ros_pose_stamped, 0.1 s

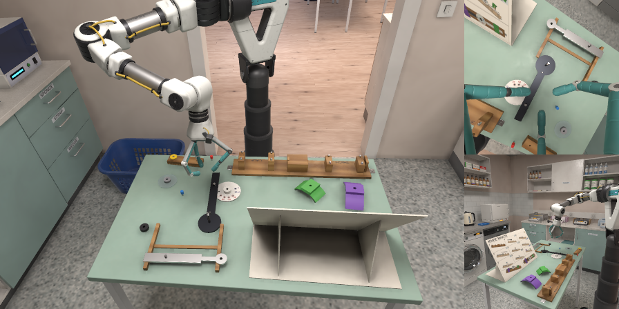R 400 -366 146, 20 -8 -98, -42 -91 -1, 47, tips 0 -29 168, 25 15 168, -26 15 168. Base. Camera 1171 -495 877, -74 22 -64, 34 94 -7
pose: {position: {x: 0.4002, y: -0.3655, z: 0.1461}, orientation: {x: 0.970, y: -0.217, z: 0.106, w: 0.020}}
gripper: {position: 0.0467}
thumb: {thumb_x: 0.0000, thumb_y: -0.0294, thumb_z: 0.1677}
index: {index_x: 0.0254, index_y: 0.0149, index_z: 0.1676}
middle: {middle_x: -0.0263, middle_y: 0.0151, middle_z: 0.1677}
base: {forward: 0.0000, left: 0.0000, turn_left: 0.000}

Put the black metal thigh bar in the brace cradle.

pose: {position: {x: 0.4033, y: -0.3656, z: 0.1462}, orientation: {x: 0.971, y: -0.200, z: 0.126, w: 0.023}}
gripper: {position: 0.0465}
thumb: {thumb_x: 0.0000, thumb_y: -0.0288, thumb_z: 0.1676}
index: {index_x: 0.0261, index_y: 0.0151, index_z: 0.1681}
middle: {middle_x: -0.0260, middle_y: 0.0146, middle_z: 0.1681}
